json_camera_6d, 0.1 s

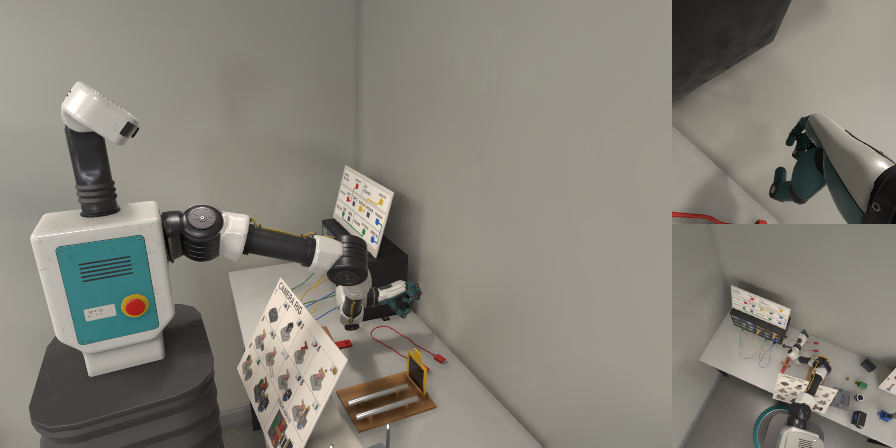R 248 256 1354, 77 62 15, 61 -79 9, 21, tips 16 22 106, 17 72 108, 6 43 74, -10 40 66, -21 39 59. Base. Camera 824, -2 -94 -33
{"arm": {"position": [0.248, 0.256, 1.354], "rotation": [-0.178, -0.019, 0.984, 0.611, -0.786, 0.095], "gripper": 0.021, "thumb": [0.016, 0.022, 0.106], "index": [0.017, 0.072, 0.108], "middle": [0.006, 0.043, 0.074], "ring": [-0.010, 0.040, 0.066], "little": [-0.021, 0.039, 0.059]}, "base": [0.000, 0.000, 0.000]}

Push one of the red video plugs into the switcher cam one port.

{"arm": {"position": [0.270, 0.294, 1.338], "rotation": [-0.194, 0.177, 0.965, 0.706, -0.658, 0.263], "gripper": 0.021, "thumb": [0.016, 0.021, 0.106], "index": [0.016, 0.072, 0.108], "middle": [0.006, 0.043, 0.074], "ring": [-0.010, 0.040, 0.066], "little": [-0.021, 0.039, 0.060]}, "base": [0.000, 0.000, 0.000]}
